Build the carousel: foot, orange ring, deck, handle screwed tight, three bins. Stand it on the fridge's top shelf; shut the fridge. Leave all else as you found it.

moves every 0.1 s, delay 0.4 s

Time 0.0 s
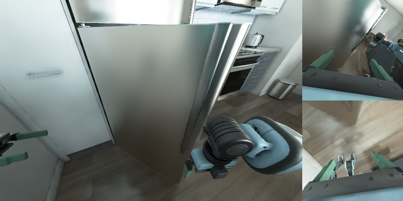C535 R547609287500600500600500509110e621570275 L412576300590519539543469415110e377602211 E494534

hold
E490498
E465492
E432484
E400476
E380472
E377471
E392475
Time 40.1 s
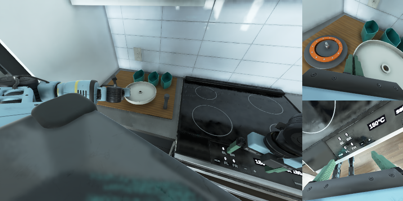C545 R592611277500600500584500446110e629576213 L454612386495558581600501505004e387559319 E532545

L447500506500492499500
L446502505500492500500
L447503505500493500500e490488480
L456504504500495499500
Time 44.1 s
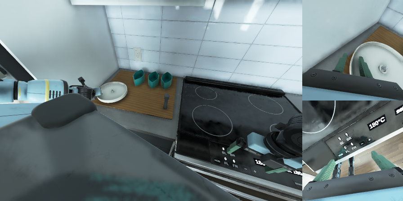C545 R592611277500600500584500446110e629576212 L402618391476557578596500530043e373543301 E532545

L544487488489475493500
L548489486489472493500
L550491485489471492500
L550493485490472491500e548527548
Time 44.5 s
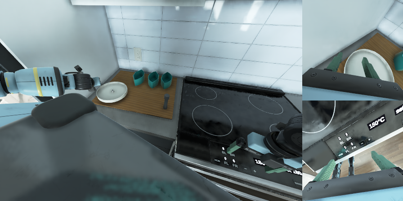C545 R592611277500600500584500446110e629576213 L408602389469562572591498541060e372540299 E532545

L544497487492475492500e542517537
L536499490495480493500e534505527
L532503491496483493500e528494521
L536502491497481491500e529485520
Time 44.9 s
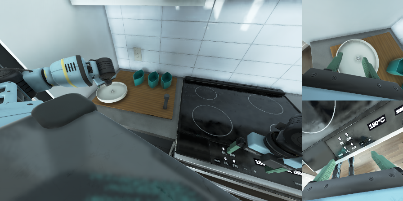C545 R592611277500600500584500446110e629576213 L429598383453576545567498574060e385553318 E532545

L547501488496475489500e536484522
L554502486495472488500e540487522
L558502486497471487500e538487518
L557501487499471486500e533485513
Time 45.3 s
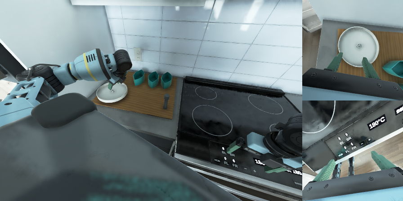C545 R592611277500600500584500446110e629576213 L445597379451584525542498591060e401557331 E532545

L557500487501471485500e530487510
L557501488502471486500e528496508
L558502488502471487500e527502507
L558501489503474488500
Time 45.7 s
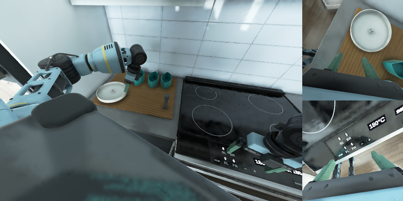C545 R592611277500600500584500446110e629576213 L468598373462592503502498600060e416550339 E532545

L557501490504477490500
L556500491505480491500
L555500491505481492500
L551500492504483493500
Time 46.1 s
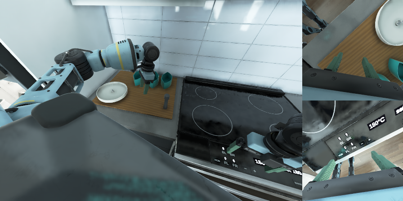C545 R592611277500600500584500446110e629576213 L493598368482598493460499592060e429547343 E532545

L542500493504486494500e528498500
L527500496503491496500
L512499498501496498500
hold
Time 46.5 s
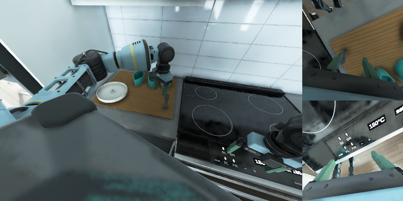C545 R592611277500600500584500446110e629576213 L517598364495600497435499576060e443549345 E532545

hold
hold
hold
L498508501
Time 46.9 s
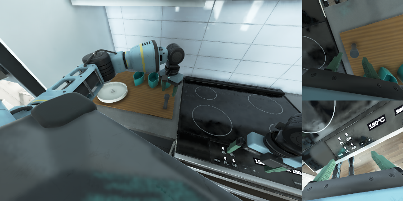C545 R592612277500600500584500446110e629576213 L527599362500600500426500568060e452549345 E532545

L497516501
L496524501
L497526500
L499523500
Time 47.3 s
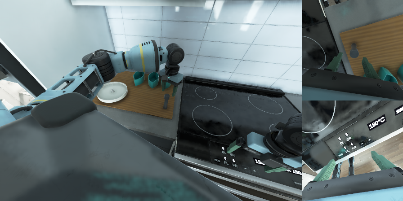C545 R592611278500600500584500446110e629576213 L526599362500600500427500568060e452549345 E532545

L500517500
L500510500
hold
hold
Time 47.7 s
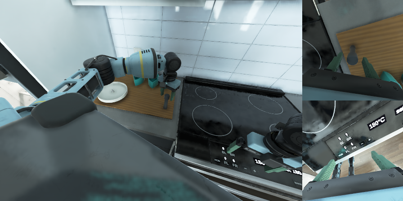C545 R592611277500600500584500446110e629576213 L525609363500600500427500568060e450554345 E532545

hold
L500500500500500500460
L500500500500500500460
L500500500500500500460
hold
L500499500500500500460
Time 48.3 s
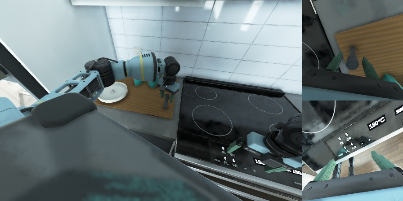C545 R592611277500600500584500446110e629576213 L525612363500600500427500568060e450556344 E532545

L500499500500500500460
L500500500
hold
hold
hold
